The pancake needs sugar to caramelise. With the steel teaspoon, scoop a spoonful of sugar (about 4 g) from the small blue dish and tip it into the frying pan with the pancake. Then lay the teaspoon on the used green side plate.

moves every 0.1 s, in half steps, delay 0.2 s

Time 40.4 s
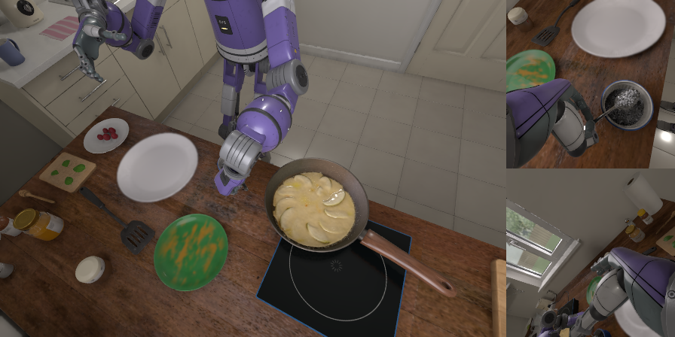C558 R400580386581512442442526423096t515488623i521606624m504606625r487607622e370627482 L475653333532588536585456530000t518462606i520449607m507456567r490458559e512610386

hold
hold
hold
hold
hold
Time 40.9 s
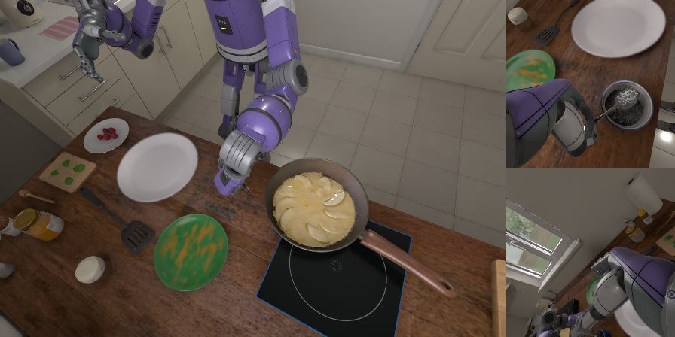C558 R400580386581512442442526423096t515488623i521606624m504606625r487607622e370627482 L475653333532588536585456530000t518462606i520449607m507456567r490458559e512610386

hold
hold
hold
hold
hold
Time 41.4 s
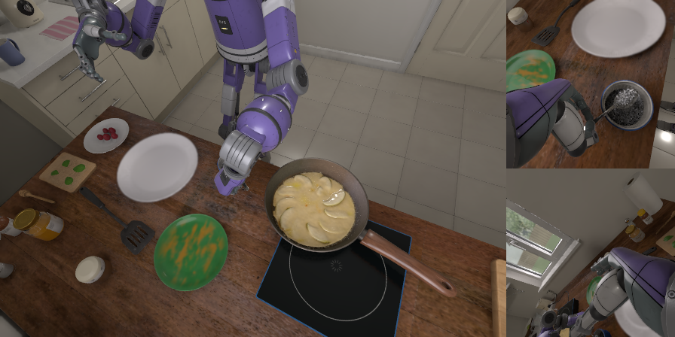C558 R400580386581512442442526423096t515488623i521606624m504606625r487607622e370627482 L475653333532588536585456530000t518462606i520449607m507456567r490458559e512610386

hold
Lt500496498i500504498m500500499r500500499
Lt500497499
Li501503498
Li501504498
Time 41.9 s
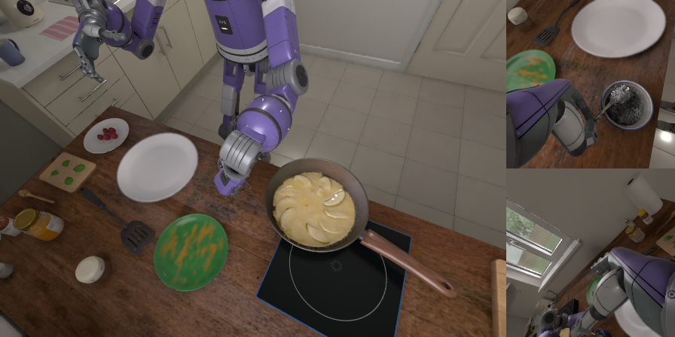C558 R400580386581512442442526423096t515488623i521606624m504606625r487607622e370627482 L475653333532588536585456530000t518462605i519449607m507456567r490458559e512610386

Lm500500501
Lr500500501
Lt500496499
hold
hold
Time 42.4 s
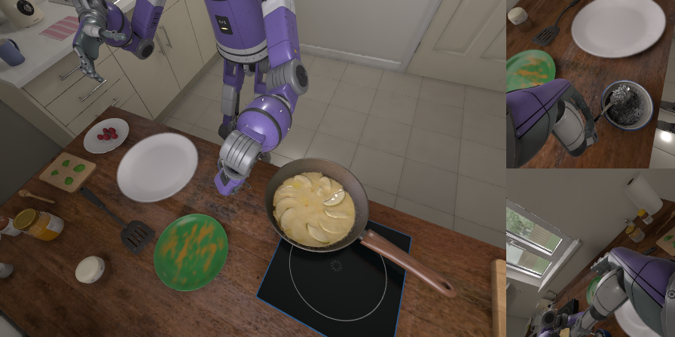C558 R400580386581512442442526423096t515488623i521606624m504606625r487607622e370627482 L475653333532588536585456530000t518461606i520450608m507456567r490458559e512610386

hold
hold
hold
hold
hold
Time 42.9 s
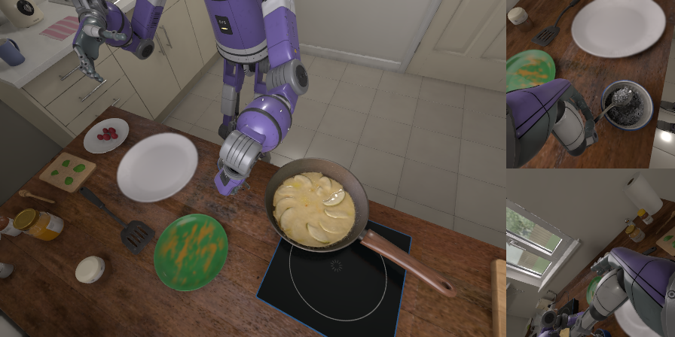C558 R400580386581512442442526423096t515488623i521606624m504606625r487607622e370627482 L475653333532588536585456530000t518461606i520450608m507456567r490458559e512610386

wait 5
L500498500
L498494501
L498490501
L500490503
L500488503
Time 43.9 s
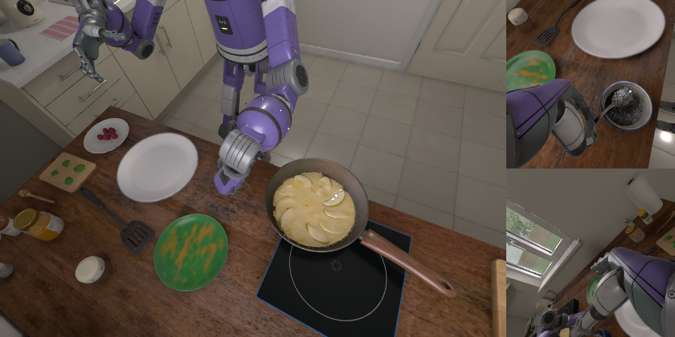C558 R400580386581512442442526423096t515488623i521606624m504606625r487607622e370627482 L475652334532588536585456530000t518461606i520450608m507456567r490458559e512610386

L497486502
L497484502
L498484504
L498484504
L497484502
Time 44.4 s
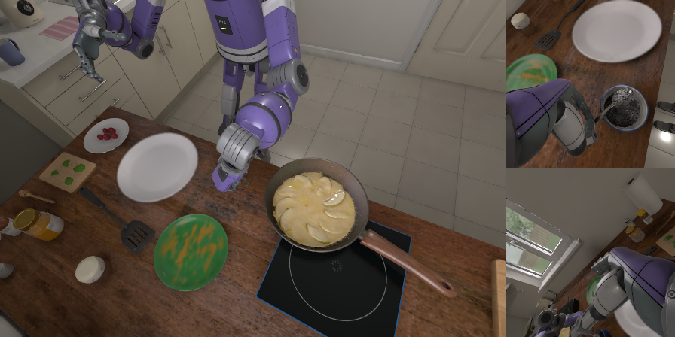C558 R400580386581512442442526423096t515488623i521606624m504606625r487607622e370627482 L474649334532588536585456530000t518461606i520450608m507456567r490458559e512610386

L500488503491500502500t500500499i500499498m500500502r500501502
L500494503480498503500t500506501i499491500m500501505r500501504
L501498504471498505500t500511502i498485500m500500506r500501505
L502498506466498505500t500511502i498486500m500500505r500501505
L502498506465498504500
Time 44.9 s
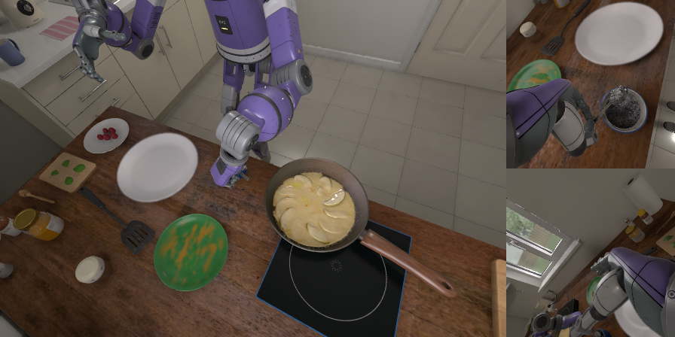C558 R400580386581512443442526423096t515488623i521606624m504606625r487607622e370627482 L474646335531591527585461535000t518463606i519445607m507457570r490459562e515612388

L501498504465498504500t499502499i499497500
L499498506464498505500t500500499
L502498506465498507500t500500499
L502500506466498505500i500501500
L501500504465498504500
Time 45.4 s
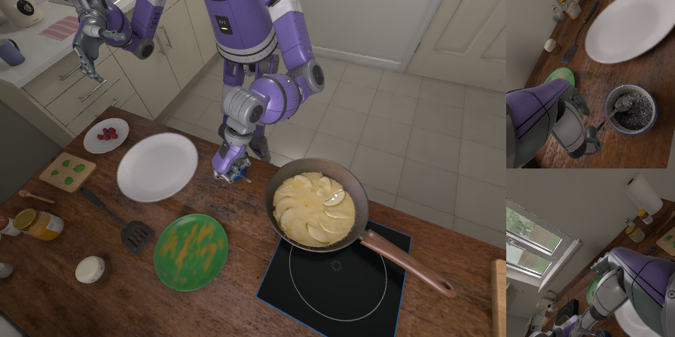C558 R400580386581512443442526423096t515488623i521606624m504606625r487607622e369627482 L474645335526596495586479547012t517472607i517433608m507456574r490460566e526620397

L499500506465498504500
L499500506466498505500
L501500504468500504500
L501500504472500503500
L501502504480498503500
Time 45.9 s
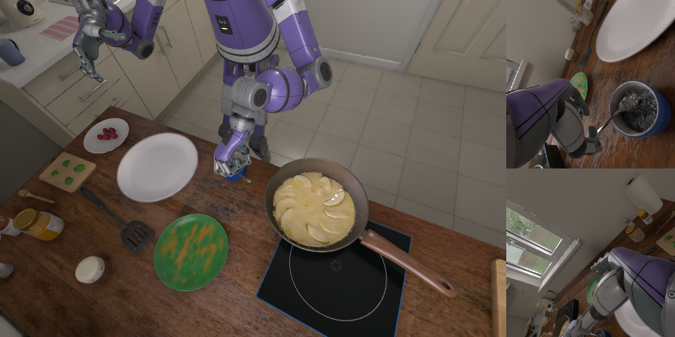C558 R400580386581512443442526423096t515488623i521606624m504606625r487607622e369627482 L474645335522591465585500552012t517472606i517434607m507456574r490460566e534626409

L500502503484498502500
hold
hold
hold
hold
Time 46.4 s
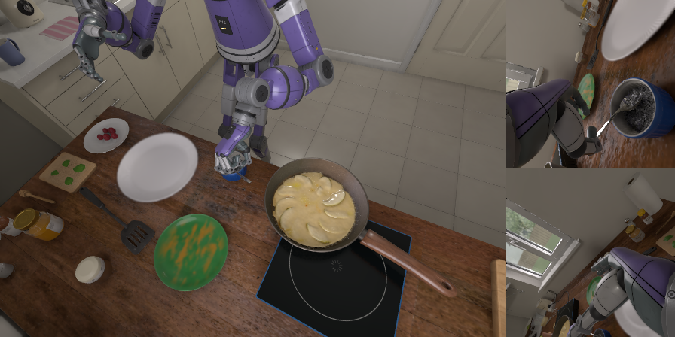C558 R400580386581512442442526423096t515488623i521606624m504606625r487607622e369627482 L474645335520585452585509552012t517472606i517434607m507456574r490460566e537629417

hold
hold
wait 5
L502504499502496503500
L504510499508492507500
L508516497512488509500
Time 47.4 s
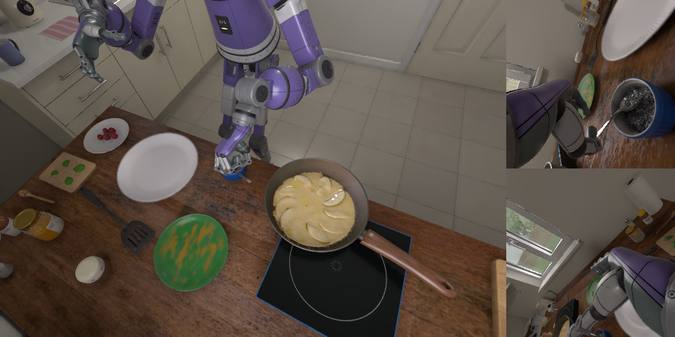C558 R400580386581512442442526423096t515488623i521606624m504606625r487607622e370627482 L474645335520586452585509552012t517472606i517434607m507456574r490460566e537629417

L509518496513486510500
L506518495510488510500
L504518495508494507500
L505520494504496502500
L504518492
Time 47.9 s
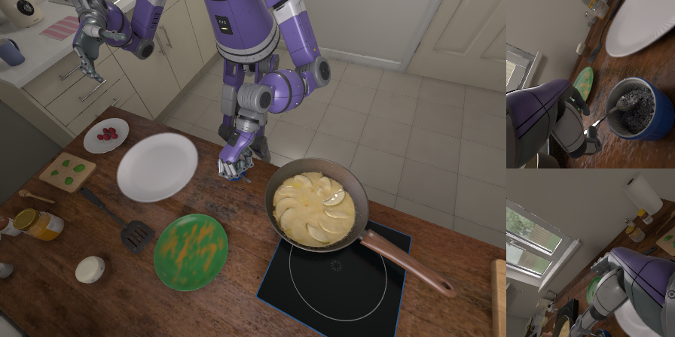C558 R400580386581512442442526423096t515488623i521606624m504606625r487607622e370627482 L476649335517591463578510562012t517472606i517434607m507456574r490460566e535630417

L502512496500500500500
hold
hold
hold
hold
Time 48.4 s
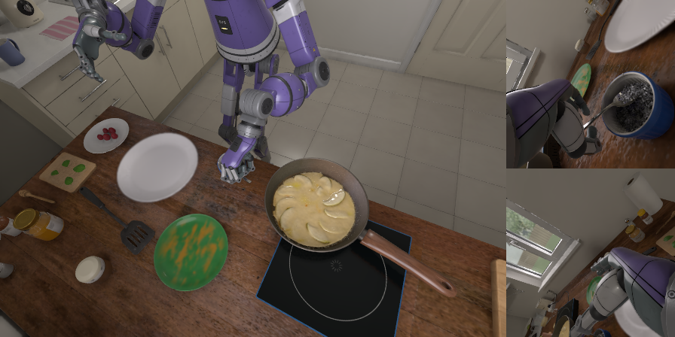C558 R400580386581512442442526423096t515488623i521606624m504606625r487607622e369627482 L476653334517592464577510562012t517472606i517434607m507456574r490460566e535631418

hold
hold
hold
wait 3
Lt500497500i500502500
Lt500495500i501505500
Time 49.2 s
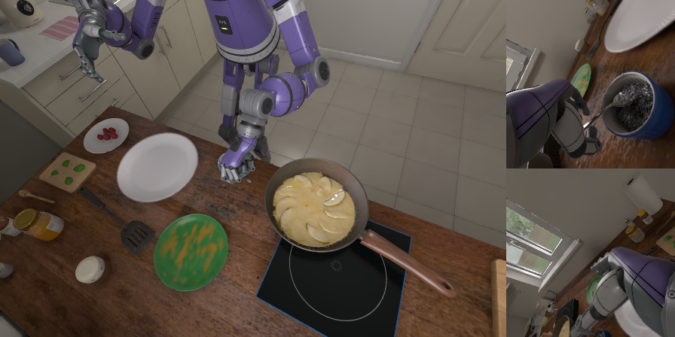C558 R400580386581512442442526423096t515488623i521606624m504606625r487607622e369627482 L476652334517592464577510562012t517472606i517434607m507456574r490460566e535631418

hold
Li501505500
Li500505500
Lt500499500i500505500
Lt500498500i500505500
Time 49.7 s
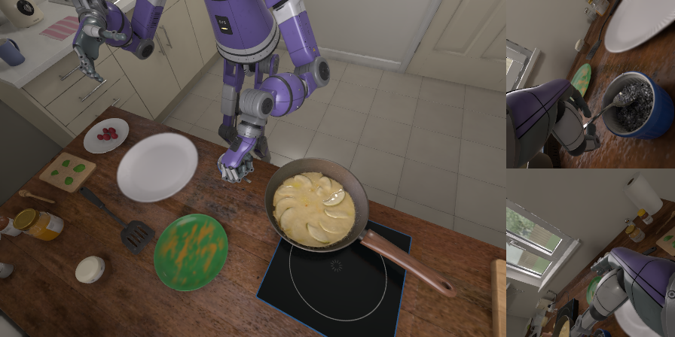C558 R400580386581512442442526423096t515488623i521606624m504606625r487607622e370627482 L476652334517592464577510562004t518467606i518440608m507456574r490460566e535631418

Lt500497500i501505500
Lt500496500i501505500
hold
Lt500500499i500501499
Lt500498497i500503497m500500498r500499498
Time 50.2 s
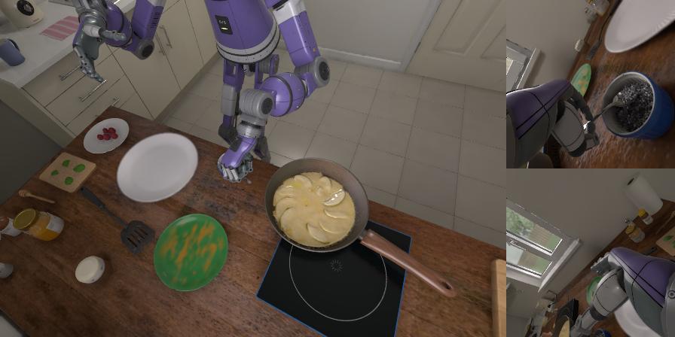C558 R400580386581512442442526423096t515488623i521606624m504606625r487607622e370627482 L476652334517592464577510562000t517464607i519446608m507456574r490460566e535631418

Lm500500497r500500497
Lt501496498i501504498
Lt501495498m500500497r500500497
Li501505498m500500497r500500497
Lt501494498m500500497
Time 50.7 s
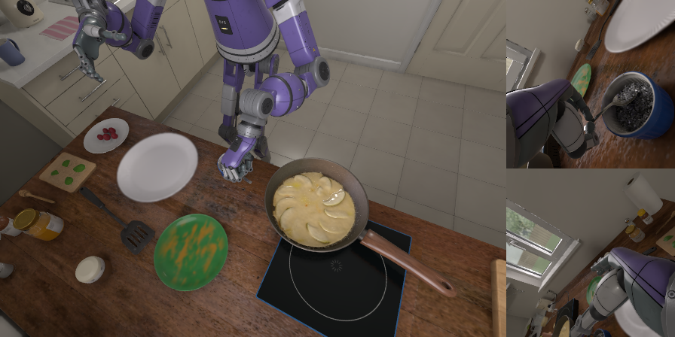C558 R400580386581512442442526423096t515488623i521606624m504606625r487607622e370627482 L476652334517592464577510562000t518465606i519447607m507456571r490460563e535631418

Li501506497m500500497r500500497
hold
Lt500494497m500500497r500499497
L502498499
L502488499499500498500m500500497r500499498
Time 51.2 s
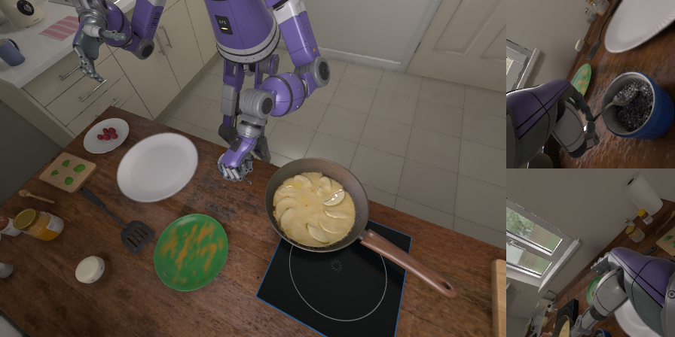C558 R400580386581512442442526423096t515488623i521606624m504606625r487607622e370627482 L476652334517592464577510562000t518464606i520447608m507456567r490460559e535631418

L504480499496500495500
L506476501490498490500
L505476504485496484500i501507496m500499499r500499499
L502474506481496479500
L502474506482496476500
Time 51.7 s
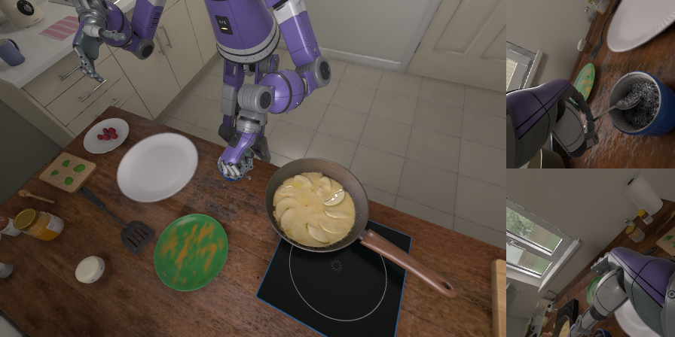C558 R400580386581512442442526423096t515488623i521606624m504606625r487607622e369627482 L477648334522589460577509563000t518464605i520447608m507456563r490458557e535630417

L503474508481496475500
L502474509479496476500
L500474510480494477500
L502476509483494481500
L500482507486496485500
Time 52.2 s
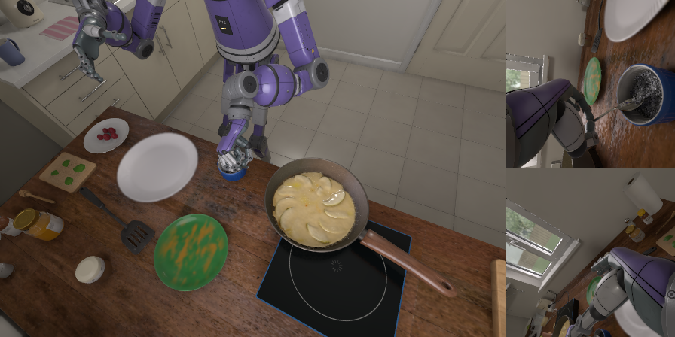C558 R400580386581512442442526423096t515488623i521606624m504606625r487607622e370627482 L479640335542573446576504564000t518463605i520447609m507455563r490458556e534631417

L499488506492498489500t501495499i500507495r500499500
L500494503495498494500
hold
hold
hold
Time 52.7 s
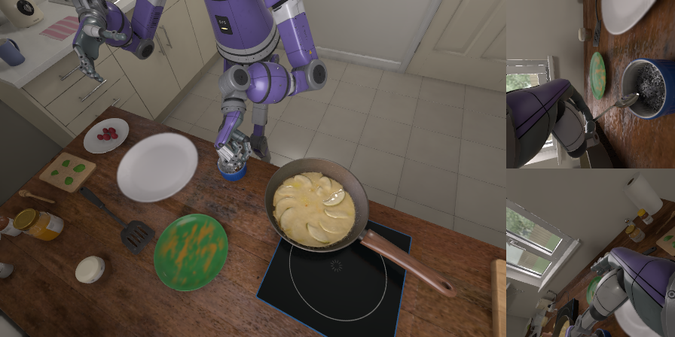C558 R400580386581512442442526423096t515488623i521606624m504606625r487607622e369627482 L479636336551563441575502566000t518464606i519447609m507455563r490457556e532631417

hold
hold
L503504508497494500500
L506506515495488496500
L509508521492484496500
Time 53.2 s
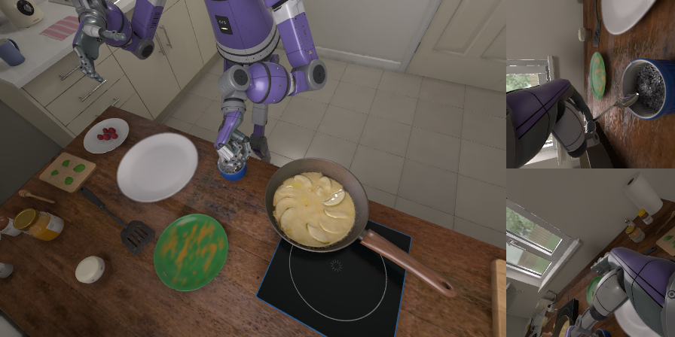C558 R400580386581512442442526423096t515488623i521606624m504606625r487607622e369627482 L479636336551563441574503567000t518464606i519447609m507455563r490457556e532631417

L507512522493482498500
L505518516496486501500
L504522509499492506500
L505522504504496512500
L507518500508498517500
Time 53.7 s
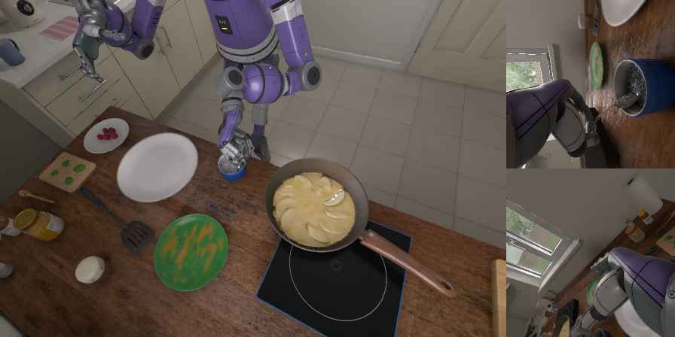C558 R400580386581512442442526423096t515488623i521606624m504606625r487607622e370627482 L482640341559560445565506576000t518464606i519447609m507455563r490457556e529635422

L506516498509500521500
L505514496508500524500
L503512498509500526500
L503514500509502526500
L500514500509502526500
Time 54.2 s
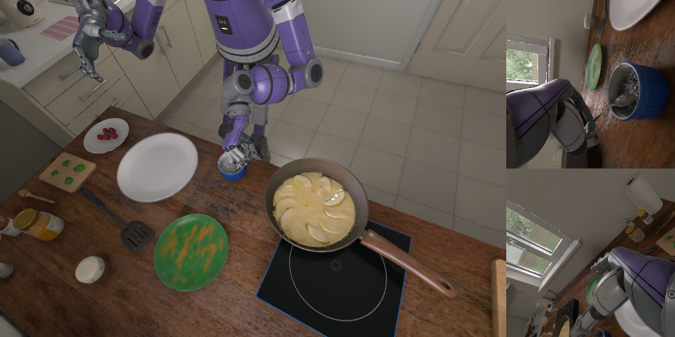C558 R400580386581512442442526423096t515488623i521606624m504606625r487607622e369627482 L483645341546575452562513578000t518464607i519447609m507455563r490457556e532635426

L498516501509500526500
L490514503510500523500
L486514505509500521500t500495498i502507494
L490510503509500521500
L497506502509500521500
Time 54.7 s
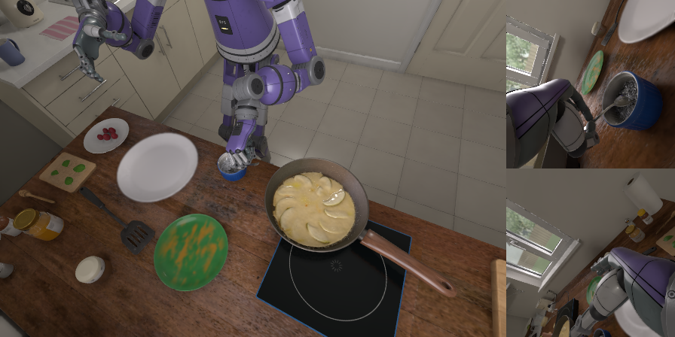C558 R400580386581512442442526423096t515488623i521606624m504606625r487607622e369627482 L481649342529586458559519578000t518464607i519447609m507455563r490457556e533636429

L503502500507500522500
L508500497508500524500
L511500494509500526500t500495497i500506496
L509500496509500526500t500496498i499504498m500500502r500501501
L510502497509500526500
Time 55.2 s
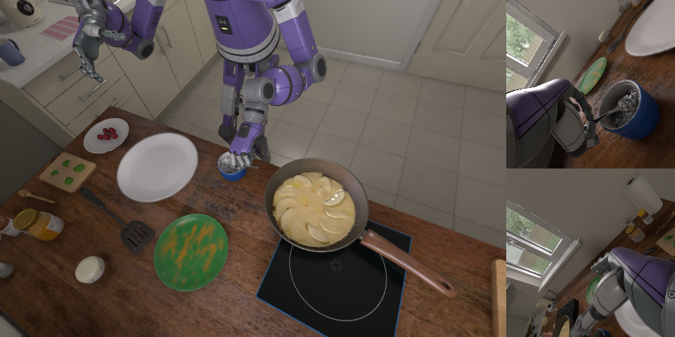C558 R400580386581512442442526423096t515488623i521606624m504606625r487607622e369627482 L480651342509593465554524580000t518465608i521448607m507455563r490457556e535635431

L509504498509500526500m500501503r500501503
L508504497509500526500t500495498i500502500
L508504497510500523500t500495497i500503499r500500501
L508504497507500520500t501494497m500500499r500500499
Lt501494497i501505498m500499498
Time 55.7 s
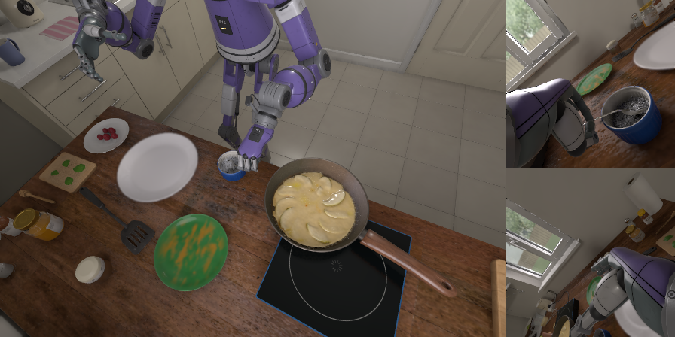C558 R400580386581512442442526423096t515488623i521606624m504606625r487607622e369627482 L481652342487596474548529583000t518462606i520450606m507456566r490458559e540634433

Lt501494497r500499498
Lm500499498
Lt500497499i500501499m500499498r500499498
Li500501499m500500501r500501500
Lt500498499i500500499m500501503r500501502
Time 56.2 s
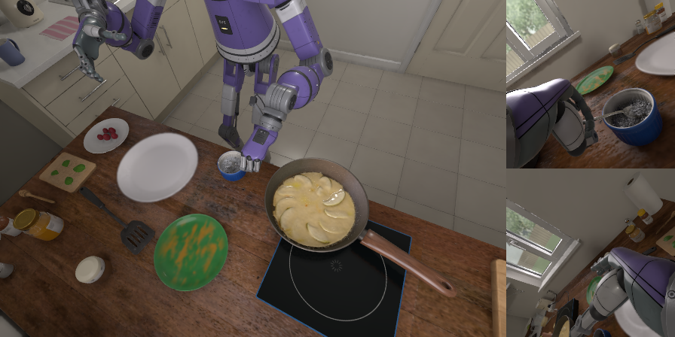C558 R400580386581512442442526423096t515488623i521606624m504606625r487607622e369627482 L482652342481595476546530583000t518461606i520451607m507455563r490457557e541633434

Li500501500m500501504r500501503
Li500501500r500501503
Li500501500m499500502
hold
Lr500500501
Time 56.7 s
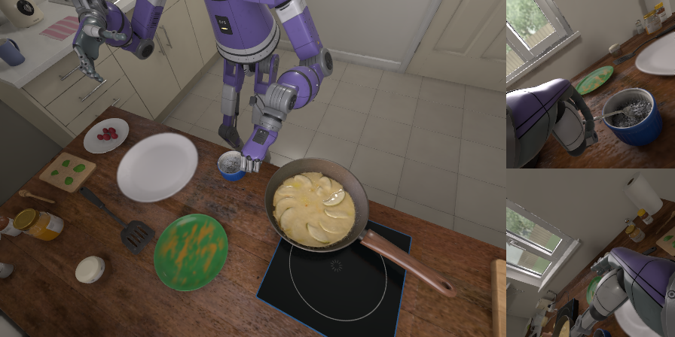C558 R400580386581512442442526423096t515488623i521606624m504606625r487607622e369627482 L482652342481595476546530583000t517461606i519450607m507456567r490458559e541633434

Lm500500501
hold
hold
L500490500
L500476500
L501464502
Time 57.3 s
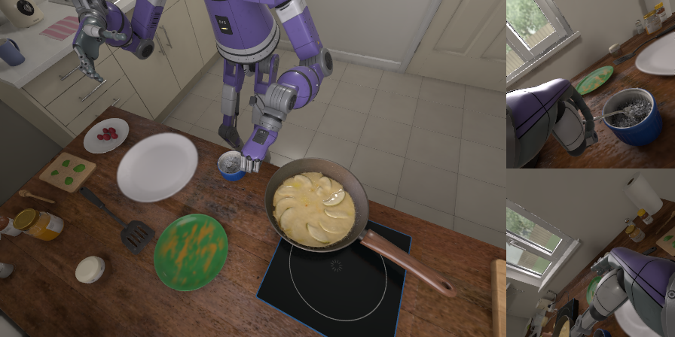C558 R400580386581512442442526423096t515488623i521606624m504606625r487607622e369627482 L482652342481595476546530584000t517461606i520450607m506456568r490459560e541633434

L501462504
L501456504
L501452504
L501458504
L501468504
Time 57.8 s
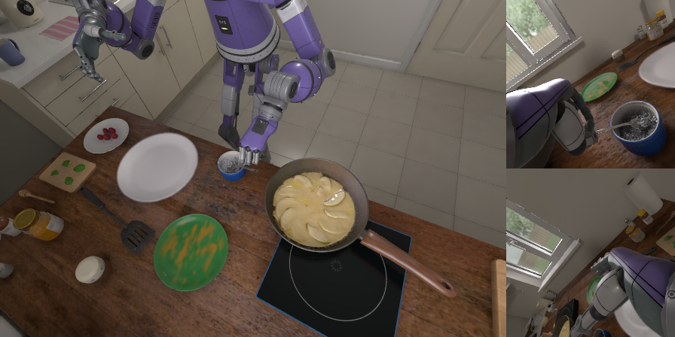C558 R400580386581512442442526423096t515488623i521606624m504606625r487607622e369627482 L482641342481595476546530583000t517461606i520450607m506456568r490459560e542632431

L501482504
hold
hold
hold
hold
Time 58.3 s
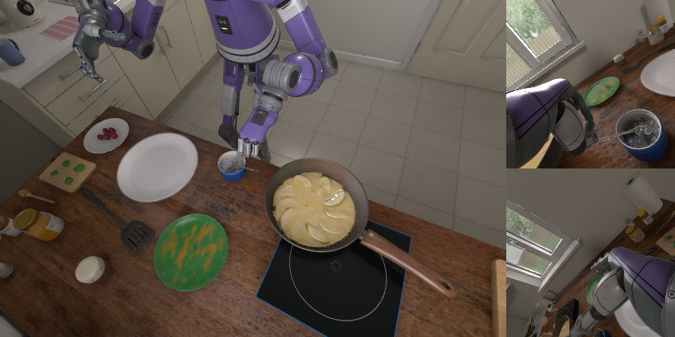C558 R400580386581512442442526423096t515488623i521606624m504606625r487607622e369627482 L482636343481595476546530583000t517461606i520450607m506456568r490459560e544630428

hold
hold
L497500500499502498500
L492496499494508492500
L482492499488518484500e502492483
L473486498482528476500e503488475
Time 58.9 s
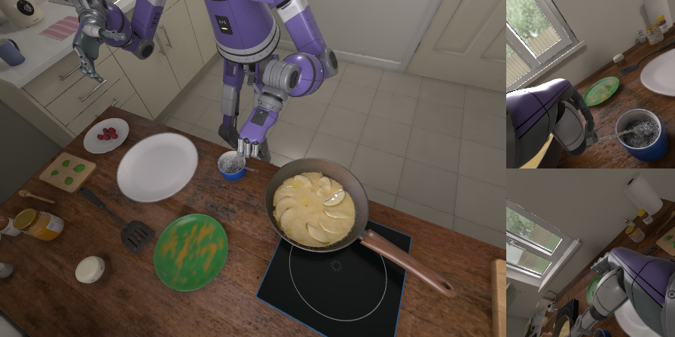C558 R400580386581512442442526423096t515488623i521606624m504606625r487607622e369627482 L482636343481595476547530583000t517461606i520450607m506456568r490459560e544630428

L467484500476536468500e507480467
L464482499470542460500e513474460
L463482501466550453500e515468456
L461482502460556445500e516460452
L467484503456560438500e519454453
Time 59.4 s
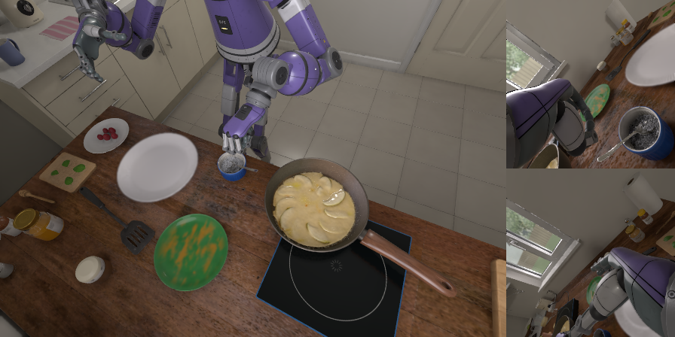C558 R400581386581512442442526423096t515488623i521606624m504606625r487607622e369627482 L475632343497592461574529560000t517461606i520450607m506456568r490459560e545626420

L472488503451566432500
L481490505451566429500
L488492504450568425500
L498498504449570420500e528430464
L510502503452568421500
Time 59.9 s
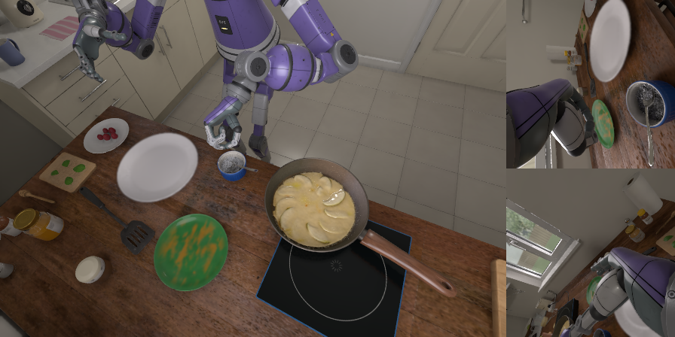C558 R400580386581512442442526423096t515488623i521606624m504606625r487607622e370627482 L468627342511563423599487503000t517461606i520450607m506456568r490459560e550613408

L521506504454566419500e533424480
L531510504458564421500e533422487
L541512504464560422500e535426496
L548516506469556426500e532436506
L550516507474552432500e528440511
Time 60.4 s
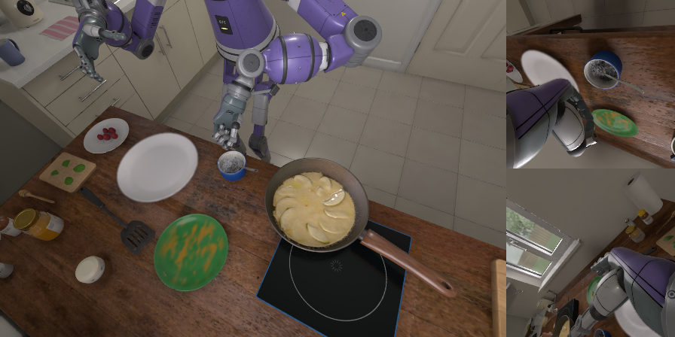C558 R400580386581512442442526423096t515488623i521606624m504606625r487607622e369627482 L470626342485521403553419474000t517461606i520450607m506456568r490459560e558594401

L553518510479546436500e525446513
L554516512485540444500e525452519
L551516511488536451500e524458522
L547516512491530459500
L540514513493524465500
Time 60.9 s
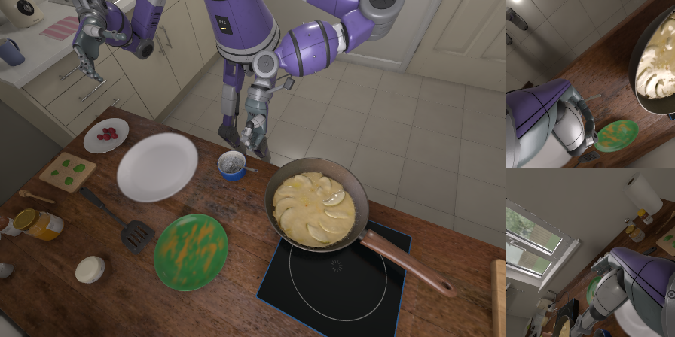C558 R400580386581512442442526423096t515488623i521606624m504606625r487607622e370627482 L483631345452519414484402488000t517461606i520450607m506456568r490459560e566578404

L531510511495518474500
L523508507498514481500
L514504505499508488500
L505502504
hold
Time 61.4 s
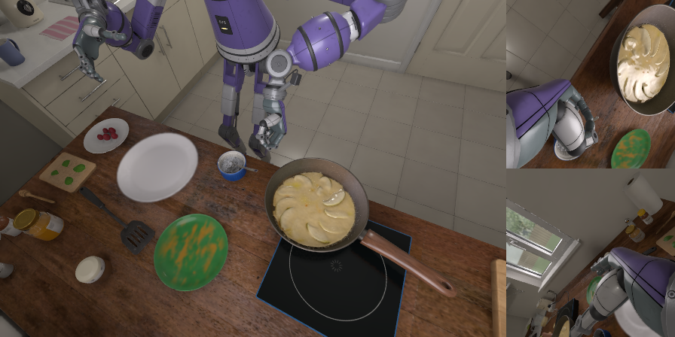C558 R400580386581512442442526423096t515488623i521606624m504606625r487607622e369627482 L492634348442529424455411500000t517461606i520450607m506456568r490459560e570571409

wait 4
Lt500499499i500500501
Lt501503505i499494508m500500504
Lt499517515i497475518m499496530r500501501
Lt498537519i500457518m498473551r500501503
Lt498542513i503459510m499448551r500501505
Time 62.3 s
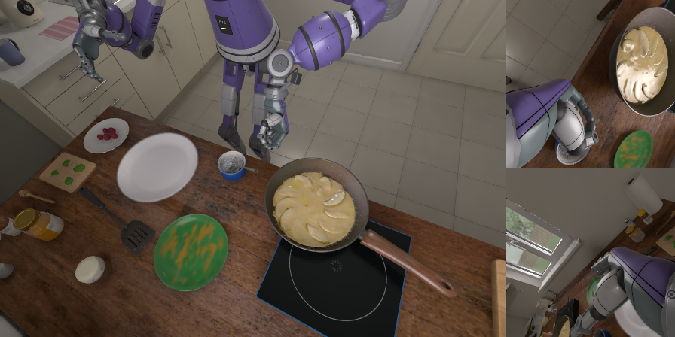C558 R400580386581512442442526423096t515488623i521606624m504606625r487607622e369627482 L493635349441530425453412501000t518463609i519446612m506456570r490459560e571571409

Lt499534502i505472499m499443528
Lt499517497i505486496m502462507r500500503
Lt499508498m502482499
hold
hold
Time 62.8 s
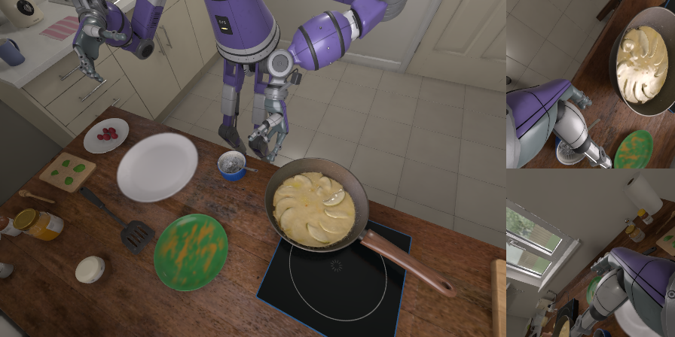C558 R400580386581512442442526423096t515488623i521606624m504606625r487607622e369627482 L493635349441530425453412501095t515510624i522401626m505398626r490460566e571571409

hold
hold
hold
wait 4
L499506498t500495501i501502499m500506500
L499510498498500501500t500490501i501507499m500511500
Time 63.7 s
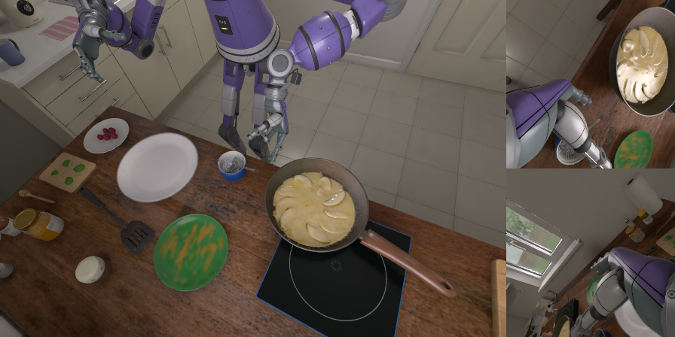C558 R400580386581512442442526423096t515488623i521606624m504606625r487607622e369627482 L493635349441530425453412501096t515512623i523399626m506394625r490460566e571571409

L499512498497500502500t500486501i500509500m500513500
L499512498t500486500i500511499m500512500
L499512498496500501500t500487500i500513500m500512500
L499512498496498501500t500487500i500512500m500512500
L499512498497498502500t500486500i500513500m500512500
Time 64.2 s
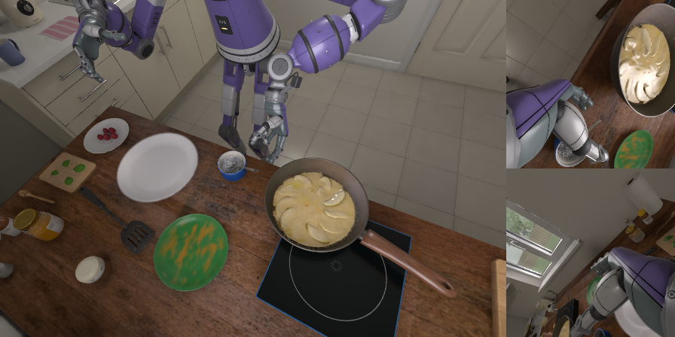C558 R400580386581512442442526423096t515488623i521606624m504606625r487607622e369627482 L493637348441529424454411502076t515498624i524408625m506407625r490460566e570572409

L500512500t500488500i500512500m500512500
L500512500497500500500t500490500i500512500m500512500
L499512498496500501500t500492500i500505500m500506500
L498512497497500502500t500498500i500504500m500505500
L499512498497500502500t500497500m500503500
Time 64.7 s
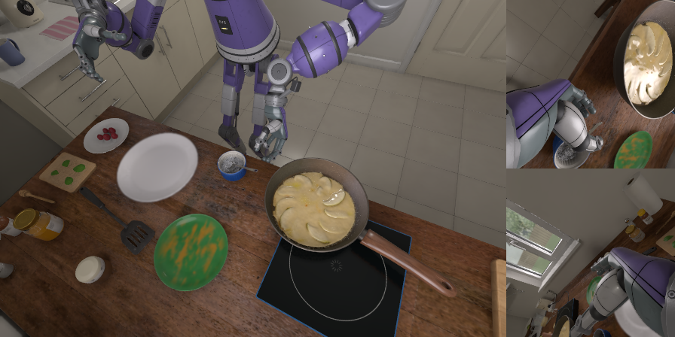C558 R400580386581512442442526423096t515488623i521606624m504606625r487607622e369627482 L493640348441526423455411505038t515480624i524428625m506426625r490460566e569574408

L499512498t500499500i500502500m500502500
L499512498498498501500t501493499i500504499m500503499r500500498
L498512497497498502500t500499500i500501500m500501500r500501500
L496512495i500499500r500500501
L495510494497500500500m500499501r500500501
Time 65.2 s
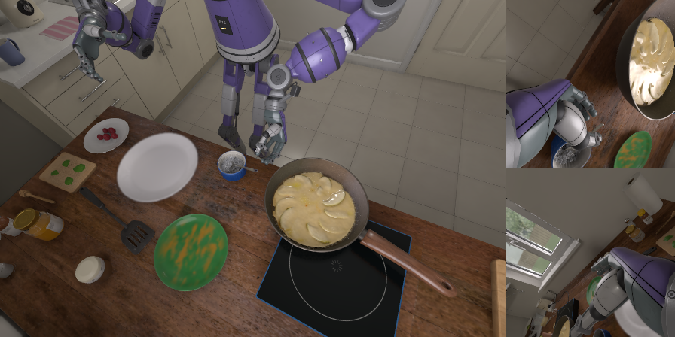C558 R400580386581512442442526423096t515488623i521606624m504606625r487607622e369627482 L492643347441522422457410507027t515475624i524433625m506431625r490460566e568577407

L494510492497500500500e492506489
L493512490
L492510489498500501500
L492510489
L490506487
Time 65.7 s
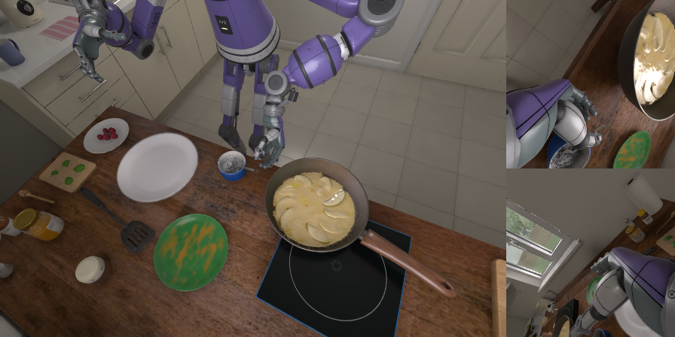C558 R400580386581512442442526423096t515488623i521606624m504606625r487607622e369627482 L491646345441520421457410509028t515475624i524432625m506432626r490460566e566579405

L489506486
L489506486
L491506484
L492504486
hold
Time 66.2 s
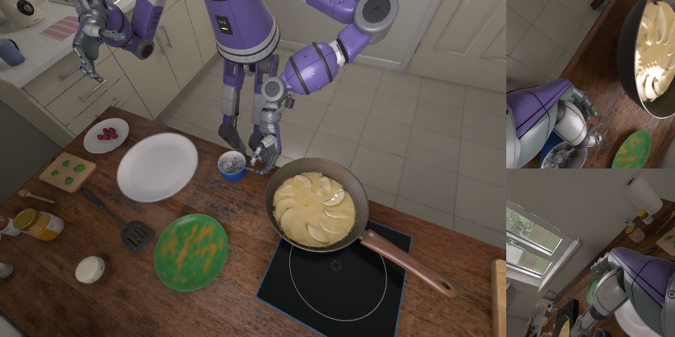C558 R400580386581512442442526423096t515488623i521606624m504606625r487607622e369627482 L488648342441519421458410509028t515475624i524432625m506431626r490460566e564583403

hold
L500500500
hold
hold
hold
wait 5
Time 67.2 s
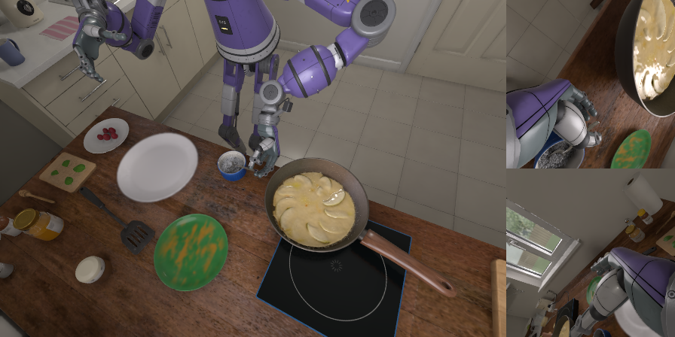C558 R400580386581512442442526423096t515488623i521606624m504606625r487607622e369627482 L487649340441519421458410509028t515475624i524432625m506431626r490460566e563584402

L497502502
L494502502t500497500i500502500m500503500
Lt500495500i500504500m500506500
Lt500495500i500504500
Lt500495500i500504500m500506500
